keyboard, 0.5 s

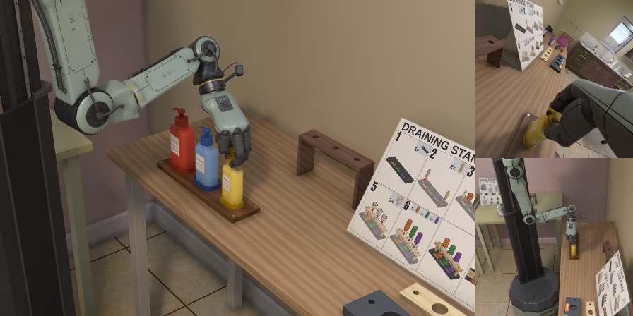R 3 835 1494, 1 100 0, 49 0 -87, 18, tips 20 34 149, 31 71 150, 8 72 150, -13 52 67. Base. Camera 983, 1 49 87, 100 -2 0

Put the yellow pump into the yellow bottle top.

> z9 thumb -6 -33 9 index 3 21 6 middle 1 16 4
